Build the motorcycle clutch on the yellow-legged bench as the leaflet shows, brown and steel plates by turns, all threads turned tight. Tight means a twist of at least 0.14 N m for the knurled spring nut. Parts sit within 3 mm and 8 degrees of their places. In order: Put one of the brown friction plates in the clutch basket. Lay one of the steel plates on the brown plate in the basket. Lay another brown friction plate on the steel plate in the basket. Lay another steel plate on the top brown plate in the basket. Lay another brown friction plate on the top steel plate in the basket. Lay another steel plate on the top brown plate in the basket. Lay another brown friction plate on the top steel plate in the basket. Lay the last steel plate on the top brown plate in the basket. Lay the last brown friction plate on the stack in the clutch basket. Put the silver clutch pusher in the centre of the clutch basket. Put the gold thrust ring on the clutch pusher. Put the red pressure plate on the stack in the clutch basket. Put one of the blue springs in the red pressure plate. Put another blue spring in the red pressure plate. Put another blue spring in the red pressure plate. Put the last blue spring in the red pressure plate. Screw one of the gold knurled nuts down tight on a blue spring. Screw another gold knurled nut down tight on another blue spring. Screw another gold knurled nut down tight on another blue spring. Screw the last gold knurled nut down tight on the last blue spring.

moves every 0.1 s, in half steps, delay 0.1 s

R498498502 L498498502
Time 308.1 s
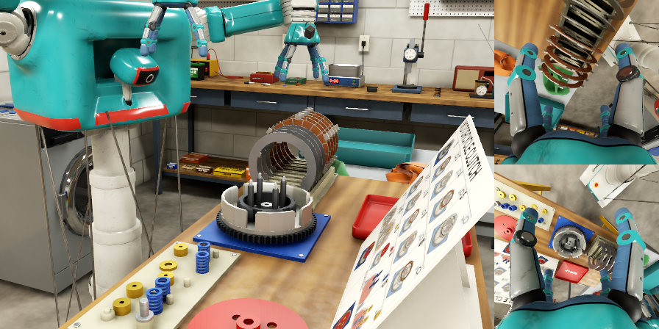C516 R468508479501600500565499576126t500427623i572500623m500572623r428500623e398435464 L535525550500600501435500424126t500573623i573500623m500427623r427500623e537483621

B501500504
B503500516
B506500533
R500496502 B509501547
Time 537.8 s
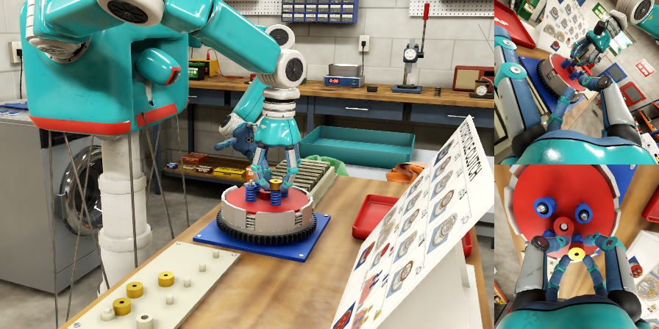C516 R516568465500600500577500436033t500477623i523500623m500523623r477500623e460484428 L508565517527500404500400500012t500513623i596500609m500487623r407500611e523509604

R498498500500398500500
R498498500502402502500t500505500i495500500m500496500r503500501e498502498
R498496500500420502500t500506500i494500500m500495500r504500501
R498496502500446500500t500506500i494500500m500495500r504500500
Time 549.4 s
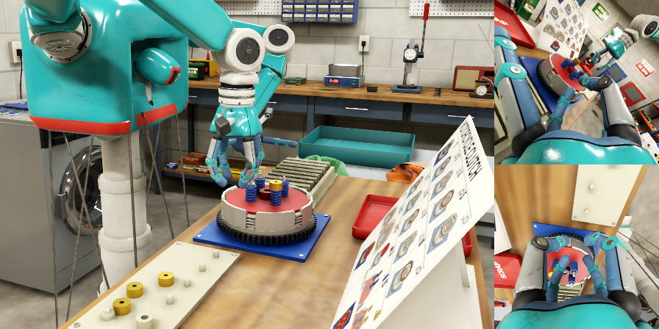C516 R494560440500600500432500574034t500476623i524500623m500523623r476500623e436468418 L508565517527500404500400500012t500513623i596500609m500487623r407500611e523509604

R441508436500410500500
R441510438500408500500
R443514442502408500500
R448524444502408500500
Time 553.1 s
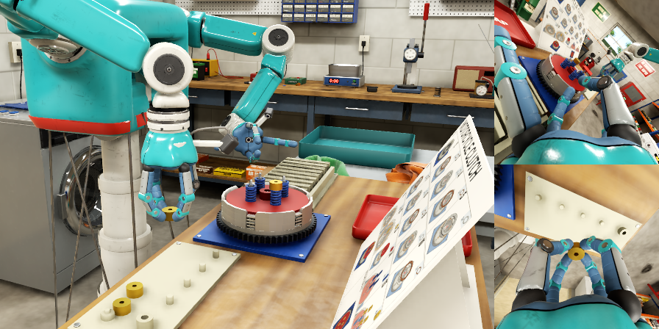C516 R475563419500600500441500419020t500484622i516500622m500517622r483500622e411476410 L508565517527500404500400500012t500513623i596500609m500487623r407500611e523509604

R544486553500412500500t500510496i487500494m500486493r514500494
R547490559500412500500t500509496i489500495m500487494r512500494
R547494559500414500500t500508497i491500496m500489495r510500496
R547496561502414500500t500507496i492500496m500490495
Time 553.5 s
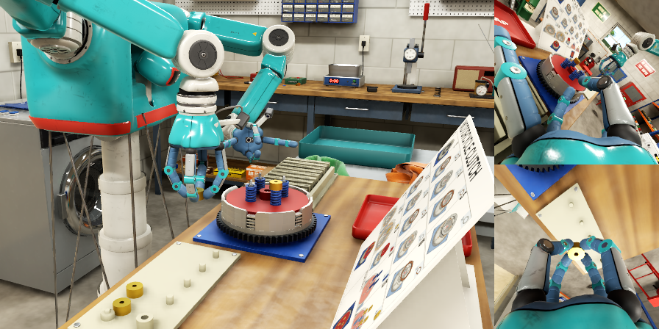C516 R485560431500600500503500400019t500484623i516500622m500517622r483500622e424475412 L508565517527500404500400500012t500513623i596500609m500487623r407500611e523509605

R549494561502414500500e563498517
R549494559500414500500r510500495e564494521
R549492559500414500500
R547494561502414500500
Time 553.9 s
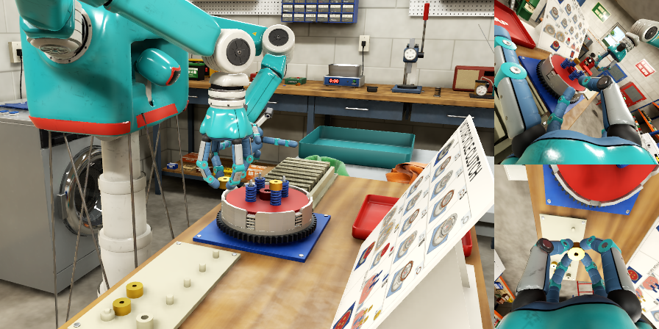C516 R495560444500600500564500423020t500484622i516500622m500517622r483500622e438475416 L508565517527500404500400500012t500513623i596500609m500487623r407500611e523509604

R547494561502412500500
R547494559500412500500
R549494561500414498500e559504536
R551494564500414498500
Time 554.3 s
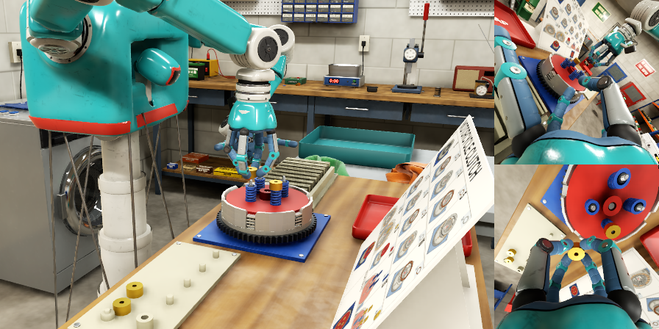C516 R506559457500600500598500478020t500484622i516500622m500517622r483500622e451477423 L508565517527500404500400500012t500513623i596500609m500487623r407500611e523509604

R553492568500418500500
R553498568500436500500
R551506562502456500500
R531514540500478500500
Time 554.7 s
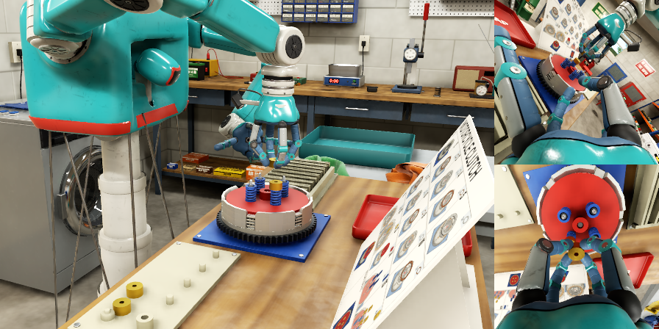C516 R518559472500600500595500532020t500484622i516500622m500517622r483500622e464481433 L508565517527500404500400500012t500513623i596500609m500487623r407500611e523509604

R511518517
R500514504
hold
R498500500
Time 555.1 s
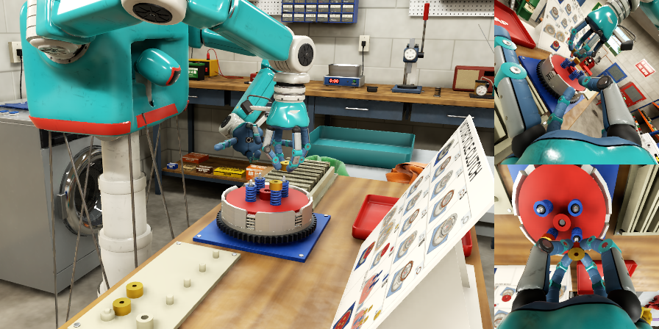C516 R521563476500600500593500538020t500484622i516500622m500517622r483500622e467483435 L508565517527500404500400500012t500513623i596500609m500487623r407500611e523509604

hold
R498498500
hold
hold
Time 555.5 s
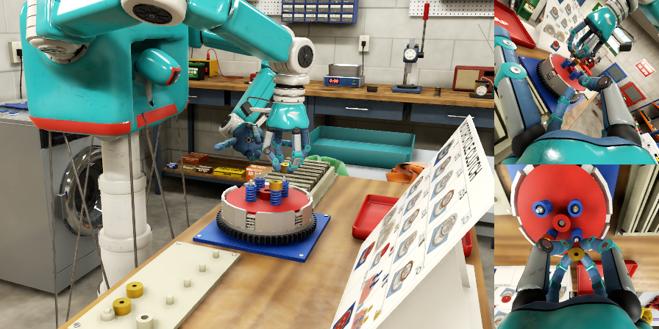C516 R521563476500600500593500537020t500484622i516500622m500517622r483500622e467483435 L508565517527500404500400500012t500513623i596500609m500487623r407500611e523509604

R498498502
R496504502
R494508502
R494508502
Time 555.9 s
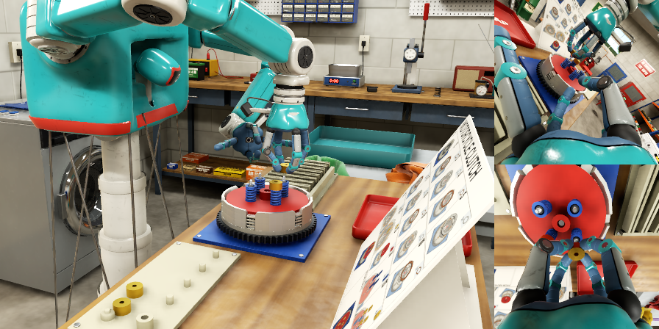C516 R521564476500600500593500537020t500484622i516500622m500517622r483500622e467484435 L508565517527500404500400500012t500513623i596500609m500487623r407500611e523509604

R494508502
R496508500
R498508500
R498508500
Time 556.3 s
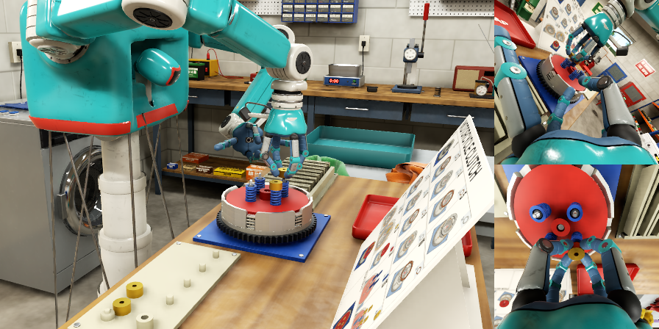C516 R520566476500600500593500537020t500484622i516500622m500517622r483500622e467485435 L508565517527500404500400500012t500513623i596500609m500487623r407500611e523509604

R498508500t500507497i492499497m500489495r510499495
R498506500
Rt500508496i491499496m500488494r511499495
Rt500509496i490499495m500487493r513499494
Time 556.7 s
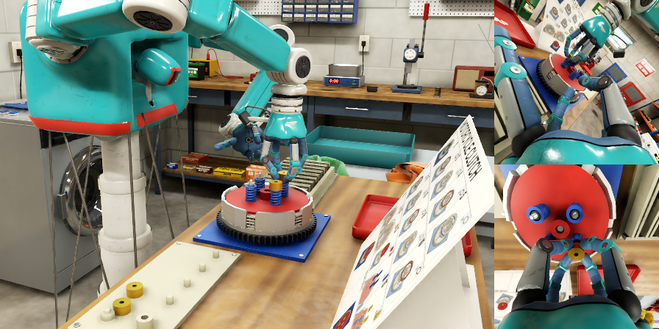C516 R520568476500600500593500537020t500484622i516500622m500517622r483500622e467486435 L508564517527500404500400500012t500513623i596500609m500487623r407500611e523509604

R498504500t500510495i488499494m500485492r514499493
Ri488499494r515499493
R498504500500508500500i488499495r515499493
R498504500500536500500i488499495r514499493e504496506
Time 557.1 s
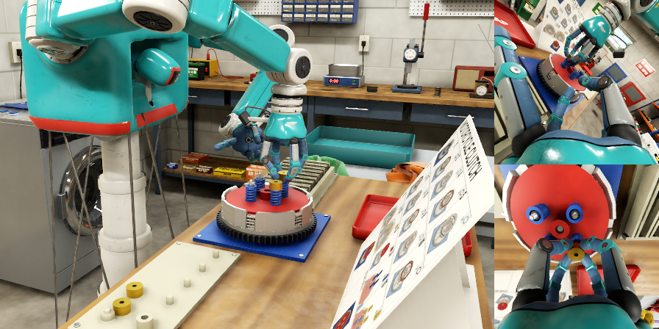C516 R520568476500600500593500537019t500484622i515500622m500516622r483500622e467486435 L508565517527500404500400500012t500513623i596500609m500487623r407500611e523509604

R498504500500566500500
R500504500500588500500
R500504500500600500500
R498504500500604500500e505492508
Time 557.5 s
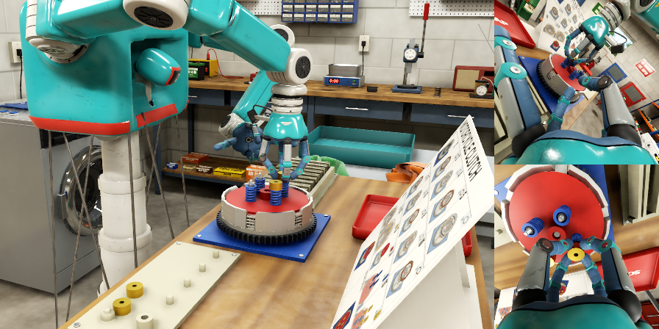C516 R520568476500600500599500485019t500484622i515500622m500516622r483500622e468484436 L508565517527500404500400500012t500513623i596500609m500487623r407500611e523509604

R498502500500606500500
R498502500500606500500
R498502500500606500500t500510495i488499494r514499493
R498502500498606500500i488499494r514499493e505488510
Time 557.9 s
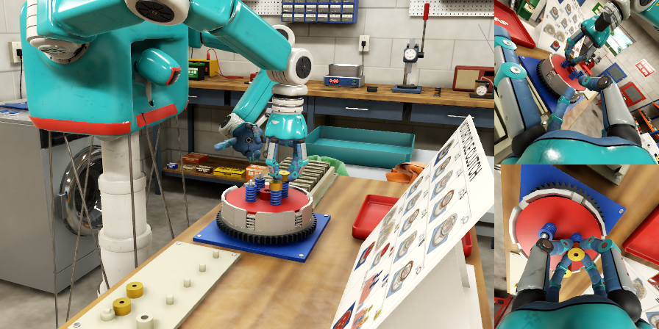C516 R521568476500600500559500420019t500484622i515500622m500516622r483500622e468482437 L508565517527500404500400500012t500513623i596500609m500487623r407500611e523509604

R498502500498606500500i488499494r514499493
R498502500500606500500i488499494r514499493
R496502500500606500500i488499494m500485493r514499493
R496502500500606500500i488499494r514499493e505486512
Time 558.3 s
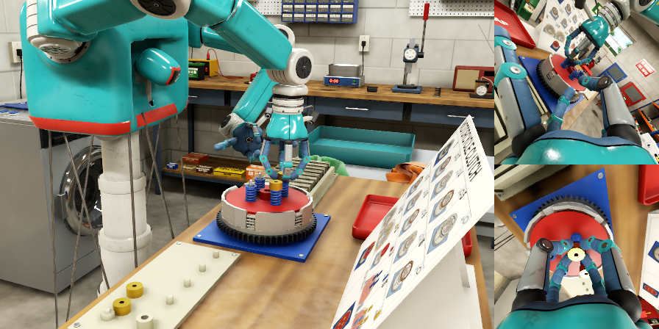C516 R521568476500600500485500401019t500484622i515500622m500516622r483500622e469479439 L508565517527500404500400500012t500513623i596500609m500487623r407500611e523509604

R496502500500606500500i488499494r514499493
R496502500498606500500i488499494r514499493
R496502500498604500500i488499494r514499493
R496502500500606500500i488499494r514499493
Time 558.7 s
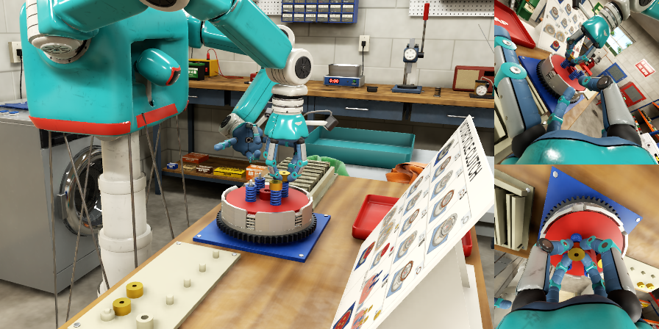C516 R521568476500600500419500441019t500484622i516500622m500517622r483500622e469476441 L508565517527500404500400500012t500513623i596500609m500487623r407500611e523509604

R496502502500606500500i488499494r514499493e505482516
R496502502500604500500i488498494r514499493
R496500502500606500500i488498495r514499494
R496500502500606500500i488498494r514498494
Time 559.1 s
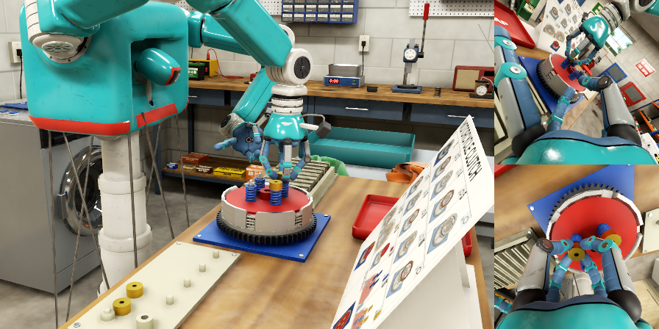C516 R521568476501600500401501516019t500484622i516500622m500516622r483500622e470472444 L508565517527500404500400500012t500513623i596500609m500487623r407500611e523509604

R496500502498606500500i488498494r514498494
R496500504500606500500i488498494r514498493e508480527
R496500504500606500500i488498494r514498493
R496500504500604500500i488498494r514498493e505494514
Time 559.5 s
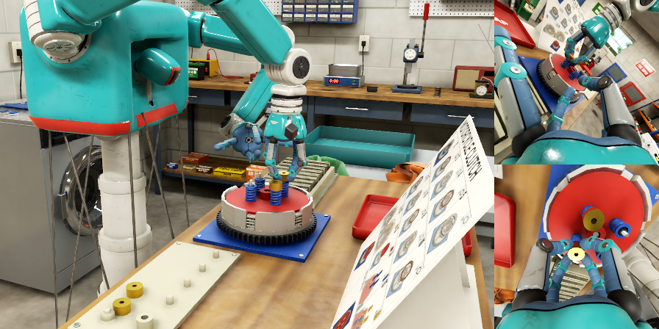C516 R520568476501600500442500581019t500484622i516500622m500516622r483500622e471468449 L508565517527500404500400500012t500513623i596500609m500487623r407500611e523509604

R498500504500604500500i488498494r514498493e504502504
R498500504500606500500t500511495i488498494r514498493e504502504
R498500504500600500500t500507497i492499497m500491496r509499496
R498500504500578500500t500502499i498500499m500498499r502500499
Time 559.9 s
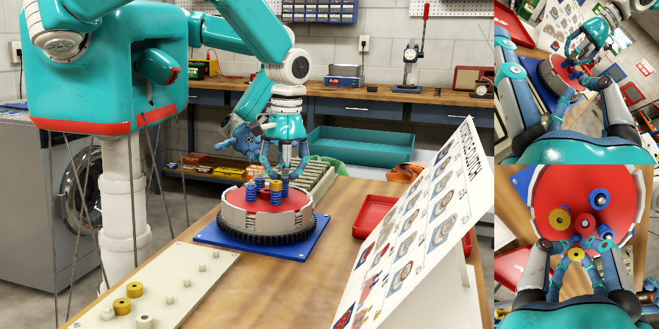C516 R520568476501600500516500599019t500484622i516500622m500516622r483500622e472467450 L508565517527500404500400500012t500513623i596500609m500487623r407500611e523509604

R498500504500554500500t500499500i501500500m500501500r499500500
R498500502500528500500t500498500i503500500m500502500r498500500
Rt500497500i504500500m500504500r497500500
hold
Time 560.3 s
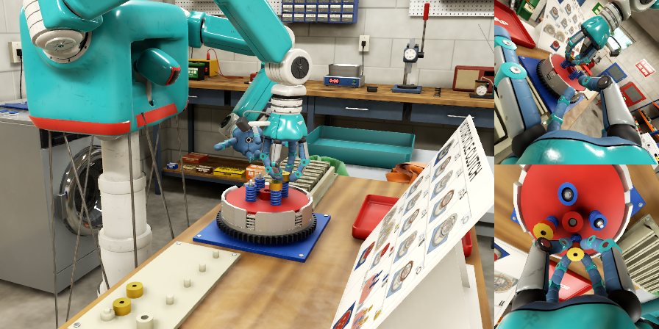C516 R520568476500600500548500588023t500481623i517500622m500518622r480500622e472466452 L508565517527500404500400500012t500513623i596500609m500487623r407500611e523509604

Rm500502500
R498496500500492500500t500498500i502500500m500502500
R498496500500464500500t500498500i503500501m500502501r499500501
R498498500500434500500m500502501r499500501
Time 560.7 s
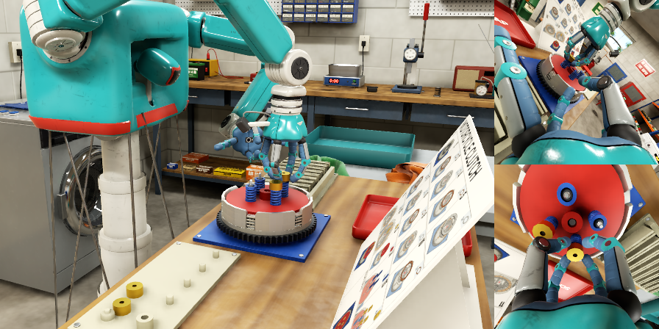C516 R520568477500600500542500591029t500479623i521500622m500521622r479500622e472466451 L508565517527500404500400500012t500513623i596500609m500487623r407500611e523509604

R498498500502412500500t500499500m500502501r499500501
R498498500502398500500r499500500
R500496500500394500500
R500496500500394500500
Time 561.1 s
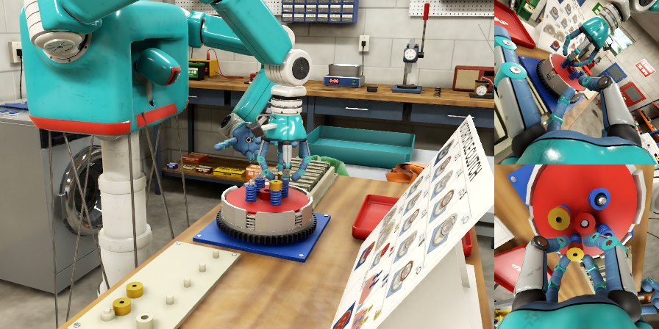C516 R520568476500600500475500597032t500477623i522500623m500523623r477500623e471470446 L508565517527500404500400500012t500513623i596500609m500487623r407500611e523509604

R498498500500394500500
R498498500500394500500
R498498500500394500500
R498496500500396500500
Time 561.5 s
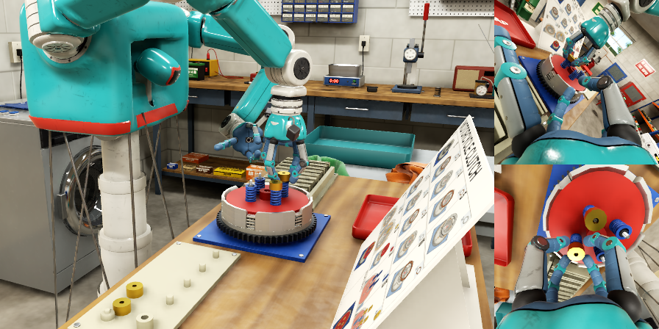C516 R520568476500600500413500549032t500477623i523500623m500523623r477500623e470475442 L508565517527500404500400500012t500513623i596500609m500487623r407500611e523509604

R498496500500394500500i501500500
R498498500500394502500e497512492
R500498500502394500500
R498498502502394500500
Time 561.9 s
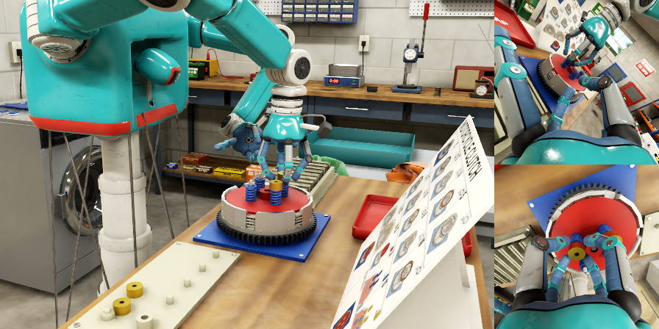C516 R520568476500600500404500472032t500477623i523500623m500523623r477500623e469478440 L508565517527500404500400500012t500513623i596500609m500487623r407500611e523509604

R498498500500394500500
R498496500500394500500
R498496500500394500500e500508496
R498498500500394502500
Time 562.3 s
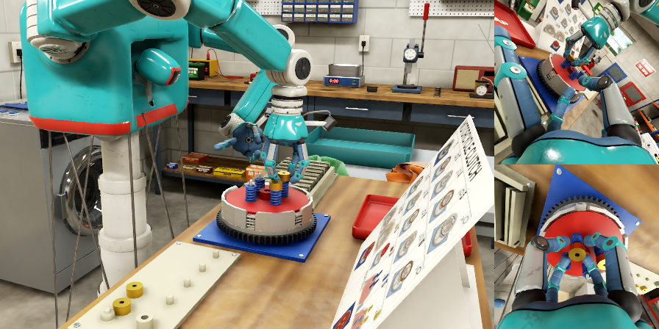C516 R520568476500600500454500411032t500477623i523500623m500523623r477500623e468481438 L508565517527500404500400500012t500513623i596500609m500487623r407500611e523509605

R498498502500394502500
R500498500502394500500
R500496500502394500500
R498498500500394500500
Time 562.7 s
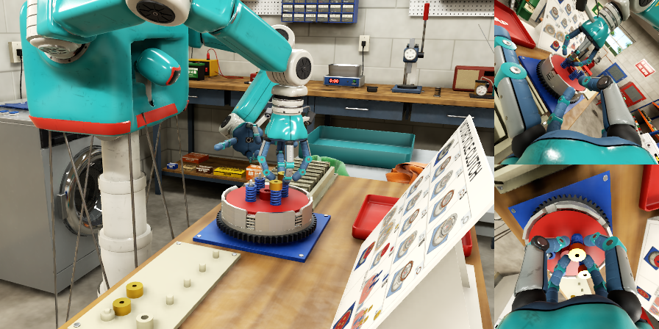C516 R521568476500600500532500405032t500477623i523500623m500523623r477500623e468484436 L508565517527500404500400500012t500513623i596500609m500487623r407500611e523509604

R498498500500394500500e500506498
R498498500500394502500
R498496500500394500500
R498498500502400500500t500504500i495500500m500495500r505500500
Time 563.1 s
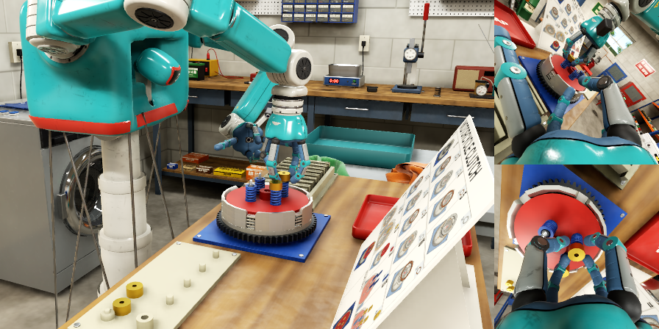C516 R521568476500600500590500457032t500477623i523500623m500523623r477500623e468486435 L508565517527500404500400500012t500513623i596500609m500487623r407500611e523509604

R498496500500420500500
R498496500500452500500t500504500i495500500
R498498502500500500500t500504500i495500500m500495500r505500500
R500498500500546500500t500504500i495500500m500495500r505500500e502490506
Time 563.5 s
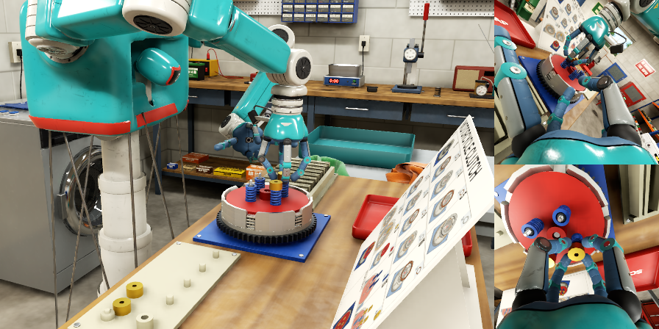C516 R520568476500600500600500504024t500481623i519500623m500518623r481500623e467487435 L508565517527500404500400500012t500513623i596500609m500487623r407500611e523509604

R500498500500580500500t500502500i495500500m500499500r501500500
R498498502500602500500t500503499i495500498m500496498r505500498
R498498500500610500500t500507496i489500494m500489494r511500494
R498498500498610500500t500511494i484500491m500483491r518500491
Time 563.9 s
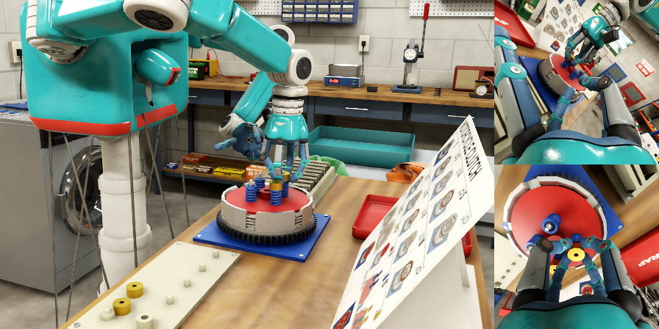C516 R521568476500600500583500444021t500483623i517500624m500517623r482500624e468485436 L508565517527500404500400500012t500513623i596500609m500487623r407500611e523509605

R498498500498610498500t500509495i487500493m500487493r514500493
R498496500500610498500t500507497i489500495m500489495r512500495e502486506
R498496500500610498500
R498496502498610500500r511500495
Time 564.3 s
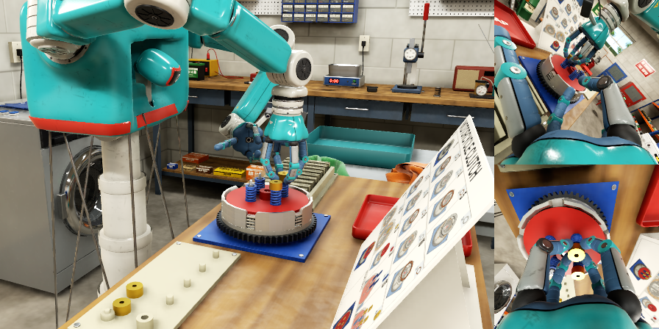C516 R521568476500600500514500401020t500483623i516500623m500516623r483500623e468483437 L508564517527500404500400500012t500513623i596500609m500487623r407500611e523509604

R498496502500610500500
R498496502500610498500e503486508
R498496502500610498500
R498496502498610500500
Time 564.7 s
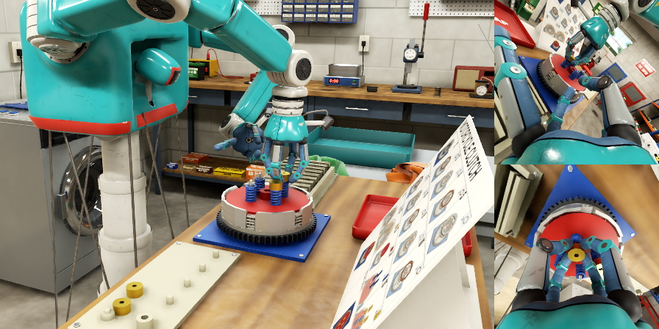C516 R521568476500600500436500423020t500483623i516500623m500517623r483500623e469480438 L508565517527500404500400500012t500513623i596500609m500487623r407500611e523509604

R498496502498610500500i488500494e505482514
R498496502500610500500t500508496i486500493m500487494r514500493
R498496502500610498500
R498496502498610498500
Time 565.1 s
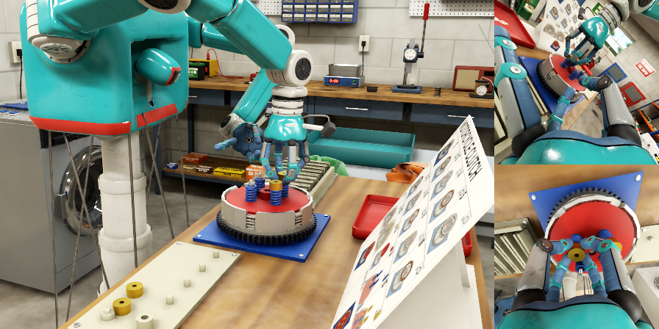C516 R520569476500600501400500496020t500484623i516500623m500516623r484500623e469477441 L508565517527500404500400500012t500513623i596500609m500487623r407500611e523509604

R498496502498610500500
R498496502500610500500t500507497i488500494m500489495r511500495e505480518
R500496502500610498500t500508496i487500493m500488494r512500494
R498496502500610500500t500509495i485500492m500486493r514500493
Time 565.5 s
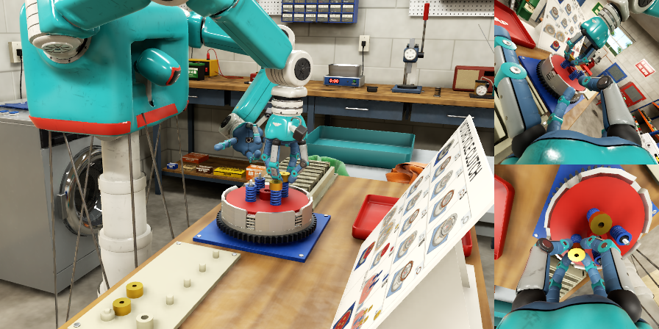C516 R520569476500600500430500571020t500483623i516500623m500516623r484500623e470473444 L508565517527500404500400500012t500513623i596500609m500487623r407500611e523509604

R498496502500610500500t500510495i483500491m500485492r515500492
R500496502498610500500i485500492m500486493
R498496502498610500500r514500493
R498496502500606498500t500507497i490500495m500490496r510500496
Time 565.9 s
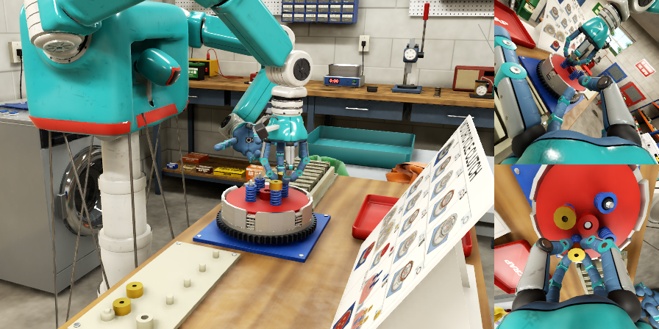C516 R520569476500600500505500600019t500483622i516500623m500516623r484500623e472469448 L508565517527500404500400500012t500513623i596500609m500487623r407500611e523509604

R498496502500594500500t500502499i497500499m500498499r502500499
R498496502500572500500t500499500i501500500m500501500r499500500
R498496502500538500500t500498500i502500500m500502500r498500500
Rt500497500i503500500m500504500r497500500
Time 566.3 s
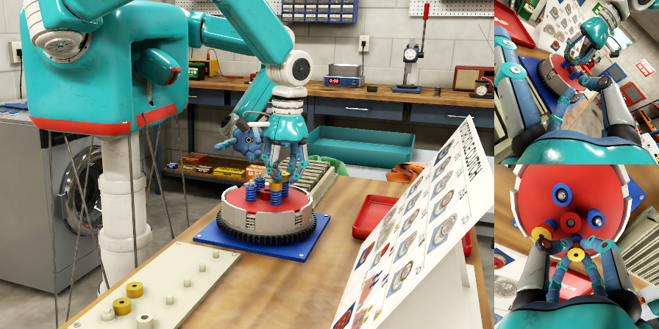C516 R521569476500600500562500578022t500481623i518500623m500517623r482500623e472466452 L508565517527500404500400500012t500513623i596500609m500487623r407500611e523509604

R498498500t500497500i504500500m500504500r497500500
hold
Ri504500500m500503500r498500500
R498498500500482500500t500499500r498500500
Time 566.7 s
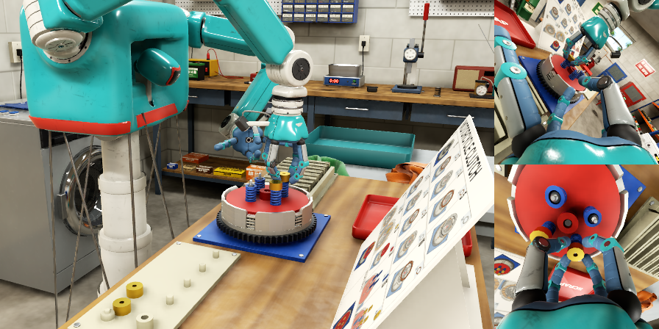C516 R521569476500600500563500577029t500478623i521500623m500521623r479500623e472466452 L508565517527500404500400500012t500513623i596500609m500487623r407500611e523509604

R498498500500452500500
R498496498500424500500t500499500m500501500
R498498498500404500500
R498498500500394500500
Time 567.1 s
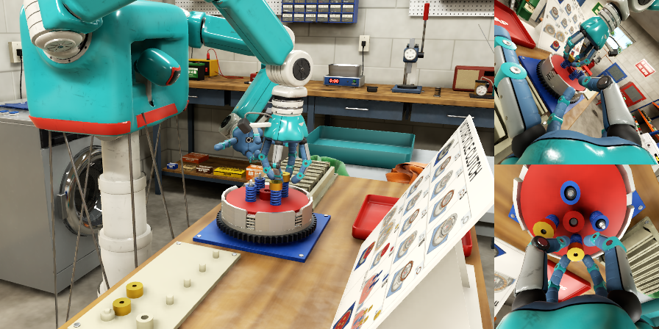C516 R521569476500600500526500597032t500477623i523500623m500523623r477500623e471469448 L508565517527500404500400500012t500513623i596500609m500487623r407500611e523509604

R498498500500390500500
R498496500502390500500e497514486
R498496500502392500500
R500496502500390500500
